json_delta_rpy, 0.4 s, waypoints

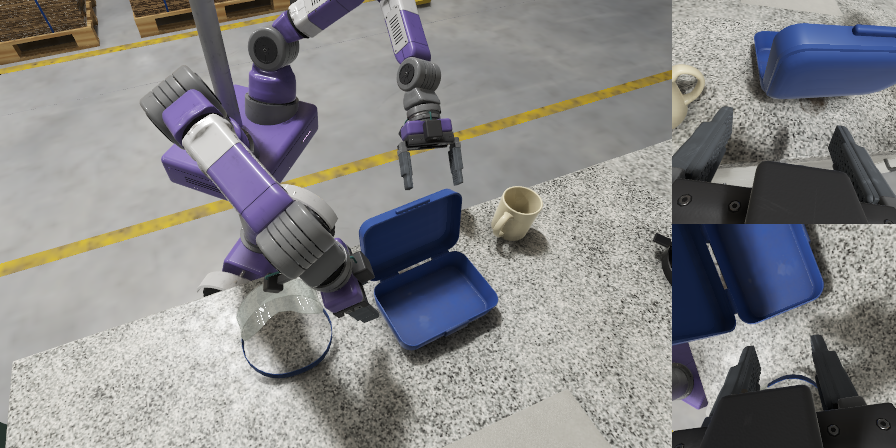R 524 -443 147, 31 29 -91, 61 -79 -4, 50. L 559 -128 126, 43 -72 -54, -85 -53 4, 94. Camera 615 -748 741, -25 56 -79, 92 39 -1

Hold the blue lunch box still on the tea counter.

{"right": {"position": {"x": 22.5, "y": 9.0, "z": -36.2}, "rotation": {"roll": 2.5, "pitch": -7.2, "yaw": 10.8}}, "left": {"position": {"x": 11.3, "y": -20.1, "z": -18.2}, "rotation": {"roll": -7.5, "pitch": -16.0, "yaw": -13.9}}}
